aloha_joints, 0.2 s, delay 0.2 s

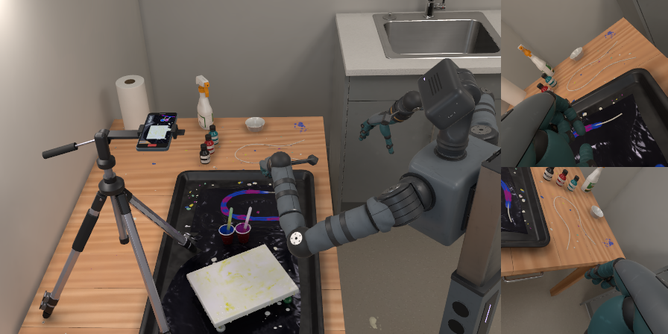R joints 82 65 -69 135 -117 88 -112, 401 -178 193, 0 0 -100, 100 0 0, 96, tips 15 -12 123, 21 106 124, 4 106 125, -13 107 122, -28 104 102. L joints 48 40 -36 96 58 -68 1, 542 139 129, 13 -9 -99, -82 55 -15, 4, tips 17 -33 106, 18 -61 108, 6 -44 75, -10 -40 66, -21 -39 60. Torso joints 665. Camera -521 1160 1273, 61 -52 -59, -67 -74 -4
[0.843, 0.693, -0.637, 1.682, 1.013, -1.182, 0.023, 0.05, 0.017, -0.033, 0.106, 0.018, -0.061, 0.108, 0.006, -0.044, 0.075, -0.010, -0.040, 0.066, -0.021, -0.039, 0.060, 1.436, 1.130, -1.212, 2.364, -2.049, 1.542, -1.962, 1.00, 0.015, -0.012, 0.123, 0.021, 0.106, 0.124, 0.004, 0.106, 0.125, -0.013, 0.107, 0.122, -0.028, 0.104, 0.102, 0.665]

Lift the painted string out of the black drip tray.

[1.002, 0.423, -0.781, 1.227, 1.016, -1.188, -0.218, 0.05, 0.017, -0.032, 0.107, 0.018, -0.061, 0.108, 0.006, -0.044, 0.075, -0.010, -0.040, 0.065, -0.021, -0.039, 0.060, 1.436, 1.131, -1.211, 2.367, -2.047, 1.541, -1.961, 1.00, 0.015, -0.012, 0.123, 0.021, 0.106, 0.124, 0.004, 0.106, 0.125, -0.013, 0.107, 0.122, -0.028, 0.104, 0.102, 0.665]
